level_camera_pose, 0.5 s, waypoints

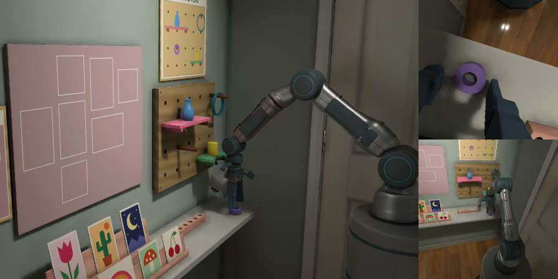R 106 623 1796, 0 100 0, -44 0 -90, 65. Base. Camera 665, 0 19 98, 100 -2 0
R526656699500600500456500410065 B500500500

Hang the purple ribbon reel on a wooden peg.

R527663700500600500456500410065
